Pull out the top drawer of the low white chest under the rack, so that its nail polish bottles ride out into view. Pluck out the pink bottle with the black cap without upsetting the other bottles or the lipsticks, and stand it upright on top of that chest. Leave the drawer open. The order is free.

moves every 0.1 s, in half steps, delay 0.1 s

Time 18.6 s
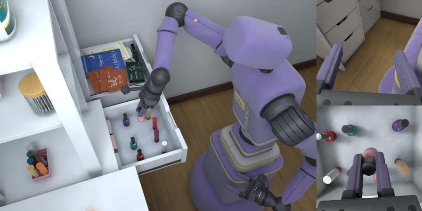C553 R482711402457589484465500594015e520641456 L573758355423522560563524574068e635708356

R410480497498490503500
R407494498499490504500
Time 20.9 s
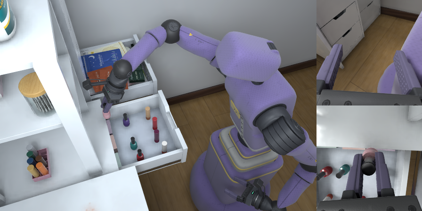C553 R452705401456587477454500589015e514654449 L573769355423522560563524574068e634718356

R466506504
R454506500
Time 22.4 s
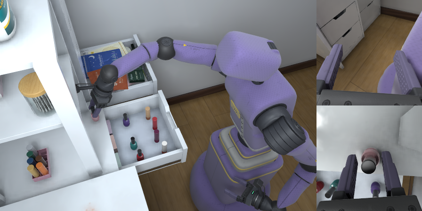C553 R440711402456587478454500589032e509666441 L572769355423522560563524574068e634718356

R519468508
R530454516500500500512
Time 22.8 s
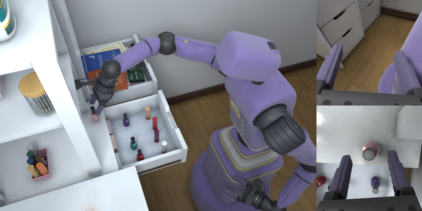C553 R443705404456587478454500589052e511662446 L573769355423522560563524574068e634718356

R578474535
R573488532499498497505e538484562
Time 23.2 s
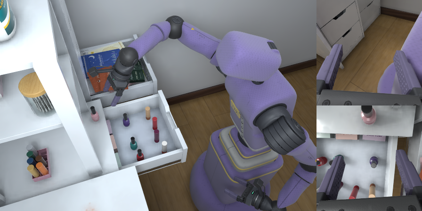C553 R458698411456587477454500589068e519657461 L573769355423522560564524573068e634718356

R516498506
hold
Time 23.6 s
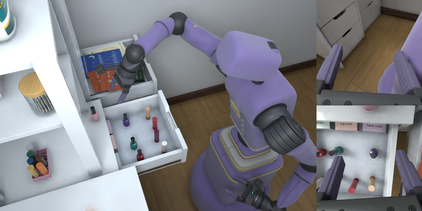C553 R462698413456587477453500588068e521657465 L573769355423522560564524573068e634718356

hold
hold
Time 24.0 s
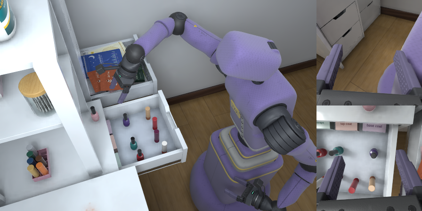C553 R462698413456587477453500588068e521657465 L573769355423522560563524573068e634718356

hold
hold
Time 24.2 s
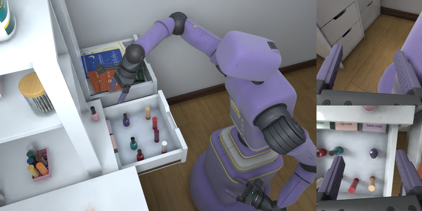C553 R462698412456587477453500588068e521657465 L573769355423522560563524573068e634718356

done
